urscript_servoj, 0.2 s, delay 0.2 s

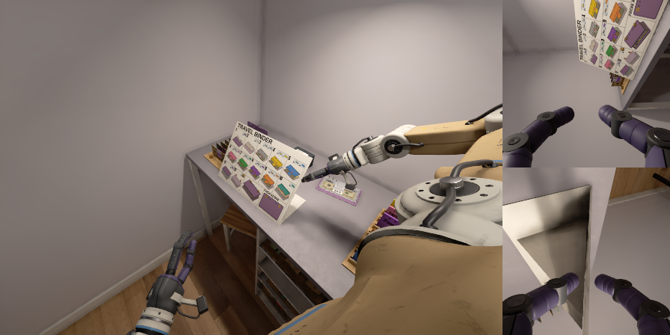R joints 55 103 -90 94 -15 33 14, 336 -545 196, 60 42 -68, -5 87 49, 15, tips 0 -16 146, 0 16 146. L joints 32 15 -97 102 43 -18 26, 366 -104 230, 66 -75 0, 0 0 -100, 24, tips 0 21 146, 0 -20 147. Torso joints 698. Base. Head -40 39. Camera 78 -59 668, 59 -50 -63, -65 -76 0
servoj([0.9534, 1.7907, -1.5650, 1.6374, -0.2579, 0.5756, 0.2474]) # right
rq_move(224) # right
set_thumb([0.000, -0.016, 0.146]) # right
set_index([0.000, 0.016, 0.146]) # right
servoj([0.5631, 0.2572, -1.6865, 1.7821, 0.7496, -0.3073, 0.4532]) # left
rq_move(206) # left
set_thumb([0.000, 0.021, 0.146]) # left
set_index([0.000, -0.020, 0.147]) # left
set_torso([0.698])
set_base([0.000, 0.000, 0.0000])
set_head([-0.7013, 0.6811])

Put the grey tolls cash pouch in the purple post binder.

servoj([0.9465, 1.7145, -1.5898, 1.6232, -0.2196, 0.5139, 0.2757]) # right
rq_move(242) # right
set_thumb([0.000, -0.011, 0.146]) # right
set_index([0.000, 0.013, 0.146]) # right
servoj([0.5628, 0.2570, -1.6868, 1.7826, 0.7503, -0.3071, 0.4521]) # left
set_head([-0.6991, 0.6810])
